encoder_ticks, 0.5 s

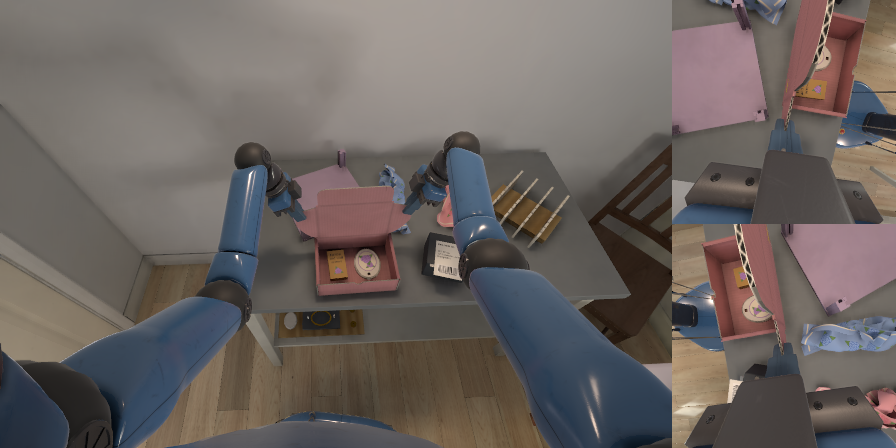R joints 0 48 43 22 -95 -99, 677 -129 184, -7 37 -93, 98 19 0, 2. L joints 3 30 75 22 -102 -77, 623 161 184, 7 -37 -93, -98 -18 0, 2. Torso joints 775. Base. Camera 103 8 891, 58 6 -81, 11 -99 0
2043,2594,2536,2293,971,920,2,2082,2387,2907,2302,893,1169,2,775,0,0,2048

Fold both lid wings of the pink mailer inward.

2047,2505,2700,2302,957,1072,0,2072,2329,3001,2283,919,1314,0,775,0,0,2048
